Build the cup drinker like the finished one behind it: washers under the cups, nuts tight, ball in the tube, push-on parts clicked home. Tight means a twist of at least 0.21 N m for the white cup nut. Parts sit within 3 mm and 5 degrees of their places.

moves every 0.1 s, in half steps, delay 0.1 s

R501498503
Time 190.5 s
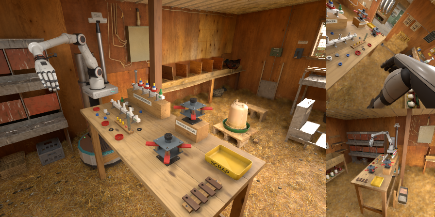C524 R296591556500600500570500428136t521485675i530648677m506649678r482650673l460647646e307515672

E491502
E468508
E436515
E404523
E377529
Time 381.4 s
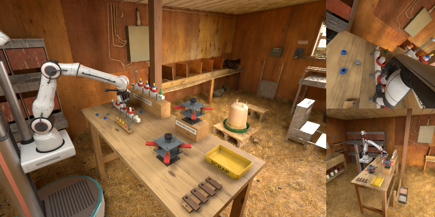C524 R416642575499600505476495597017t524540655i524594656m509562605r486557594l469556585e337550503

R530500523i499501501
R539498510500500500500
R538500495
R531500480i500497500
R523500477501500498500i500496499
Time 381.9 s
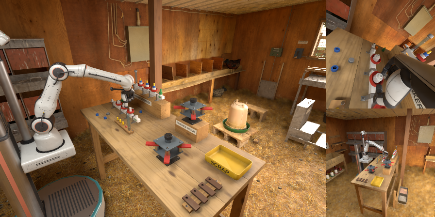C524 R423642579498600504476496597019t524540655i524597657m509562605r486557594l469556585e344554507

R513500506501492498500i500495499
R501500540500486500500i501494498
R489500558500490500500
R480498552i500500499
R479496519i500502500
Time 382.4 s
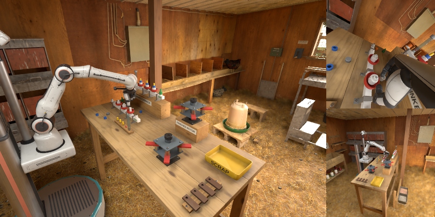C524 R425643586498600504469496595016t524539655i524592656m509562605r486557594l469556585e350557510

R483498483501500498500
R480498466
R469498468t503500500
R461498482
R462498498t504502499
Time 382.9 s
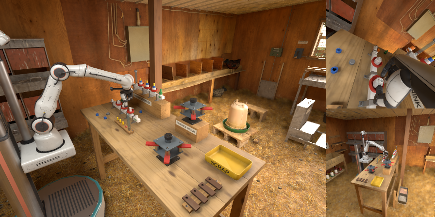C524 R419642582499600504469495595019t522537655i524594656m509562605r486557594l469556585e345554508

R466500513
R474498516t503504499
R486498488500492500500t501505499
R499496453500486500500t500504499
R513498436500490500500t498501499
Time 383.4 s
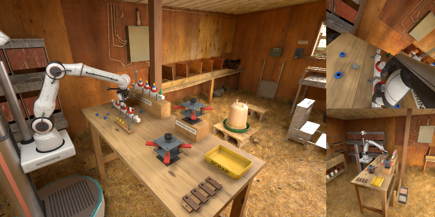C524 R413642582499600504465496594016t527540654i524594656m509562605r486557594l469556585e340552507

R520498443499496502500t498499500
R518500478
R516500511
R517500529
R525500527
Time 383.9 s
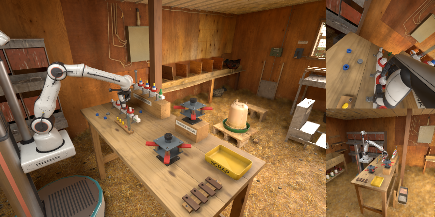C524 R417642575498600504462495593017t525540654i525594656m509562605r486557594l469556585e343553506

R536500515i499499501
R537500499
R533500484
R525500481501500498500i500496499
R513500506501492498500
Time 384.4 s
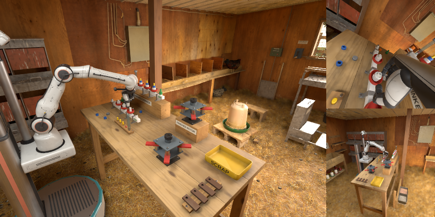C524 R424642579498600504462496593019t525540654i523598658m509562605r486557594l469556585e350557509

R497502539500486500500i501494498
R480502557500490500500i500498499
R470498550i500501500
R475496514
R487496481501500498500
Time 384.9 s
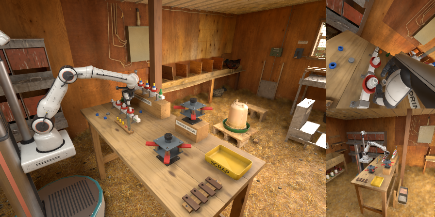C524 R422643588498600503456496590018t524539655i524593656m509562605r486557594l469556585e353560513

R482498466
R476500464
R480500469t508498501
R490500476t512497501
R494500481
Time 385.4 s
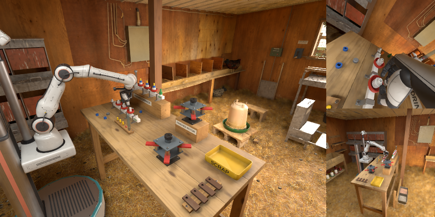C524 R420642583499600504455496589014t512543653i524594656m509562605r486557594l469556585e349556510

Rt509499500
Rt501500500
Rt498501500
Rt496501500
hold
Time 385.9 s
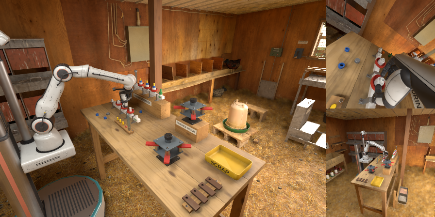C524 R419643581498600504456496590018t527539655i524594656m509562605r486557594l469556585e348556510

Rt499505500i501495500
R498498496
Ri500495500
Rt500498500i500499500
Rt500504498i501494497m500500498r500500498l501500498
Rt501511495i502488494m500499495r500500496l501500496
Rt502515493i503484492r500500496
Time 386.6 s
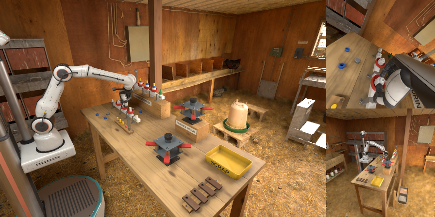C524 R419643581498600504456496590012t524542654i525590657m509562605r486557593l470556584e348556509

Rt501514494m500500495r500500496l501501496
Rt502516494i503484493m500500495r500500496l501501496
Rm500500496r500501496
Rm500500496r500501496l500501497
R498498499500504500500m500500496r500501496l500501497
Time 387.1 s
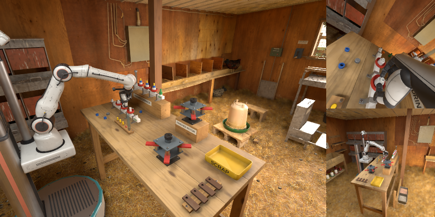C524 R419643581498600504456496590010t525544654i525588656m509561597r486557586l470557578e348556510

R498498499502516501500m500500496r500501496l500501497
R500498497502532501500t502515494i502486494m500501496r500501497l500501497
R500498497501544498500t502511496i501490496m500501497r499501497
R500500497501552498500t503508497i501493498m500501497r499502498l500501498
R500500497501556498500t503510496i501492497m500502498
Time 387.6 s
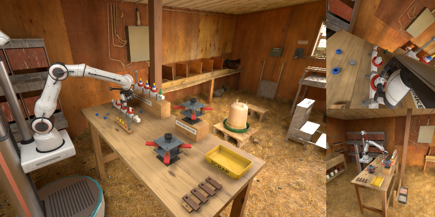C524 R419642581499600504477496597010t523544655i525587656m509562590r486558581l469559573e342552507

R500500497501558498500t504511495i502490496r500502499
R498500496501556498500t504513495i502488495m500501500r500502499
R498500496500548497500t505515494i502487494
R497502498500534497500t506516493i502485493
R497502498500516497500
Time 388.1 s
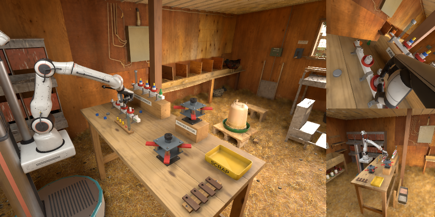C524 R420642581500600504527496596011t521544654i526587656m509564588r486561579l469559572e328547501

hold
R496504499500502500500
hold
hold
R496504499498512499500t508525487i504478488m500499501r500500501l501500501
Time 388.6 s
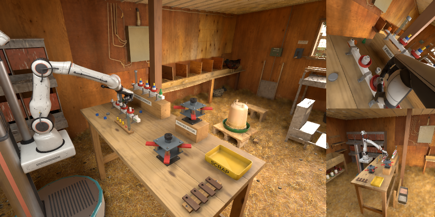C524 R420642580501600505534495594010t521544655i525587656m509564589r486561579l469559572e325546500

R496504499498526499500t509532483i506473484
R494504498500532500500t509532482i506472484
R493504500499534502500t509534481i506471484r499501499
R493506500497532500500t510534481m500501500
R493506500498530499500
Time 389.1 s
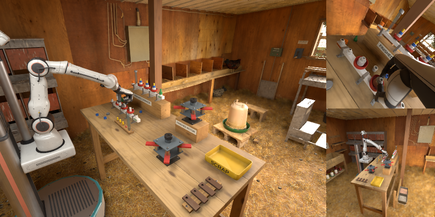C524 R420642580502600504554495584009t520544655i525586655m509563589r486561580l469559573e321545499

R494506501500520500500
R494506501
Rt513535479
hold
R494506501500504500500
R494506501499516502500
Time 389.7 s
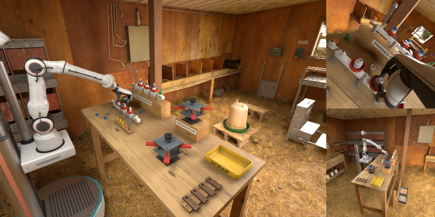C524 R420642580503600504565495576009t519544655i526586656m509564589r485561580l469559573e318545498

R494506501499528502500
R493506503499532502500
R493506503498534499500
R493506503498534499500t515534479
R494506501500532500500
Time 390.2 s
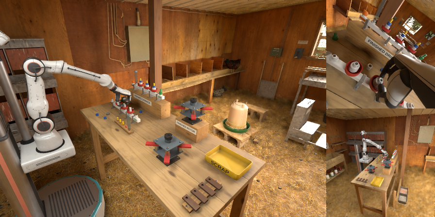C524 R420642580504600503580495560009t518545655i526586656m509564589r485561580l469559573e316545497

R496506502499522502500
hold
hold
Rt513527486i504479489
Rt505510496i501492497l500501500
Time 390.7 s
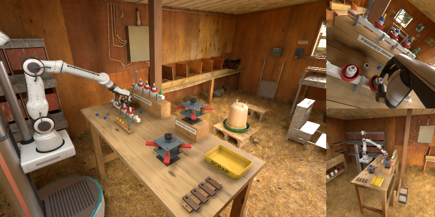C524 R420641579504600503587495548009t518545655i526585656m509564589r485561580l469559573e315544497

R494508505t499499500i499500500l500500501
Rt499498500i498501500l500499500
Rt500498500i499502500l501499500
Rt501497500i500503500l501500500
Rt501495500i499506500m500499502r500499502l501499502
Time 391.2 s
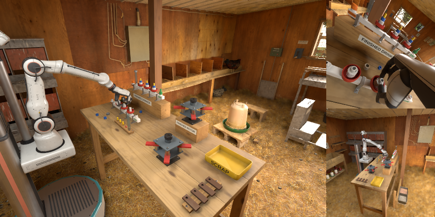C524 R420642580504600502588496548012t517543655i525587656m509564589r485561580l468559573e315545497

Rt505495499i499507500m500499508l500500504
Rt505498499i499504500m500497511r500497508l500499505
Rt504501500m500498510r500498505l501499505
Rt502502500m499500507r501496506l502496505
Rr501497505l502497505
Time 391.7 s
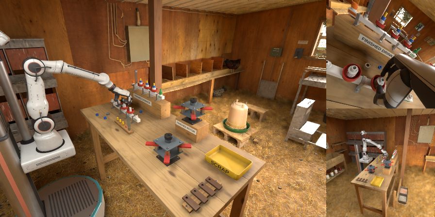C524 R420643580504600502588496547018t522538654i524594656m509561601r485558586l468558578e315545497

Rt501501500m500500503
Rt501500500m500500502r500500503l500500502
Rl500501502
R498494499r499501502
R498472499
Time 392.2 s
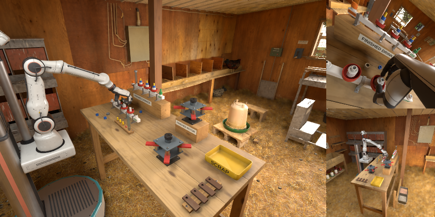C524 R420643580504600502588496547017t524540654i524594656m509562605r486556592l470555584e315545497

R500450500500498500500t500496500i500503500r500501501
R503452507500484500500t499494500i499505500
R504470512500468500500
R507484515500460500500
R509490516500458500500t500499500
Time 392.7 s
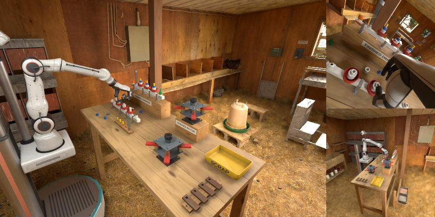C524 R420633582504600502579496561025t523534654i524599656m509562605r486557594l470556585e314544496

R507494517502458501500
R508494520502456501500
R509498521502452501500
R509500521502448501500
R510502524503444502500
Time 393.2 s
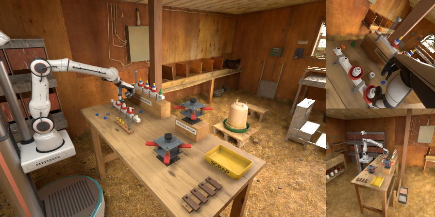C524 R422632588503600502546497589026t523534654i524599656m509562606r486557594l470556585e323546501

R510506524503444502500
R512508525502440501500
R510512524502440501500
R510514524502442501500
R510520524500444503500
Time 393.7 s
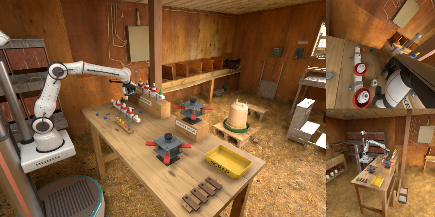C524 R425634595501600504492496600026t523534654i524599656m509562606r486557594l470556585e341553510

R509524526500442503500
R509532526500440503500
R509538526500442503500
R510554524499446502500
R507570522499450502500
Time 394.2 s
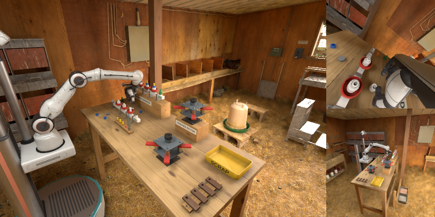C524 R428640602499600504445496584026t523534654i524599656m509562606r486557594l470556585e362570523

R504568515499464502500
R503550507499482502500
R499530502
R498518499
R498508499
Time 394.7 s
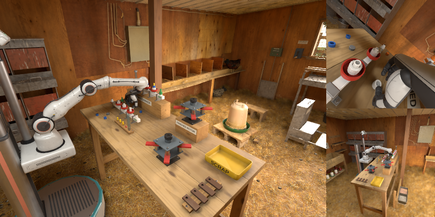C524 R429656606497600503424496565026t523534654i524599656m509562606r486557594l470556585e372587531

hold
hold
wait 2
R503512500t501505500i501496500
R504526501t500504500i500498500m500500499
R503528500t501507499i501495499m500500497r500501497l501500497
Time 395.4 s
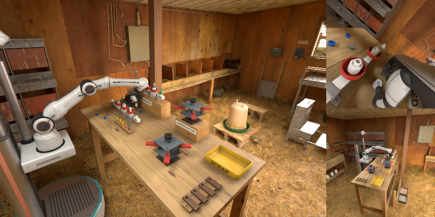C524 R429657606497600503425496565024t524535654i524598656m509562606r486557594l470556585e372587532

R498518499t500499500i499500500m500500501r499500500l501500500
R498506499t500502499i500496499m500500499r500500499l500500499
Rt500499501i500499501m500500502r500500502l500500502
Rt500502500i500497500m500501500r500500501l500500501
Rt501506499i501494498m500500496r500501496l501501497
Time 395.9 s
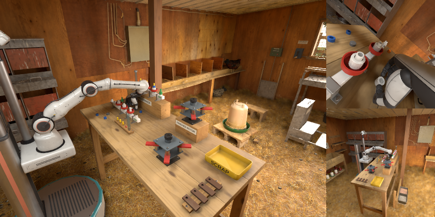C524 R429662606497600503425496565017t524539654i524594656m509562604r486557593l470556584e373589532

Rt500504500i500496500m500500501r500500501l501500500
Rt500503501i500496501r500500502l500499501
Rt500499500i500499500m500500502r500500502
Rt500504498i501495497m500500496r500501496l500501497
Rt501508496i502491495r500500496l501501496
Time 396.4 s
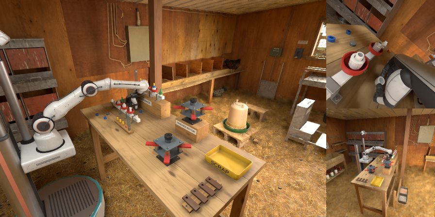C524 R430662606497600503425496565012t524542655i524591657m509561605r486557594l470555584e373589532

Rt501509497m500500495r500500496
Rt501510497i501491497m500500495r500500496l501501496
Rr500500496
Ri501490497m500500496r500501496l501501497
Rt501510497m500500496r499501496l500501497
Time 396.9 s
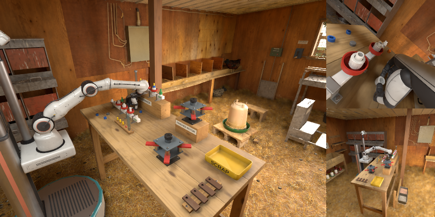C524 R430662606497600503425496565010t525544654i525589655m509561597r486557587l470557578e373589532

R500496497
R500482497i502490496m500501496r499501496l500501497
R500466493
R500448476500504500500m500501497r500502497l500501497
R504438456500506500500
